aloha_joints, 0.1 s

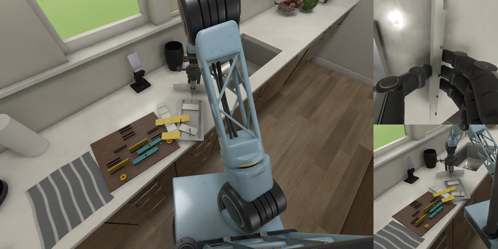R joints -21 40 -20 98 17 36 5, 791 65 969, 16 -3 -99, 96 -21 16, 8, tips 0 -17 175, 30 14 177, 0 14 177, -30 14 178. Torso joints 538. Camera 11 196 1677, 55 -6 -83, -11 -99 0
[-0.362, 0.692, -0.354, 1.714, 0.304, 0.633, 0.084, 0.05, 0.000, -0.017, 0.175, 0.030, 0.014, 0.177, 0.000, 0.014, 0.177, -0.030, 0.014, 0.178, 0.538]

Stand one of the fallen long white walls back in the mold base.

[-0.373, 0.655, -0.369, 1.708, 0.287, 0.676, 0.096, 0.00, 0.000, 0.010, 0.161, 0.030, -0.001, 0.172, 0.000, 0.000, 0.172, -0.030, -0.001, 0.172, 0.538]
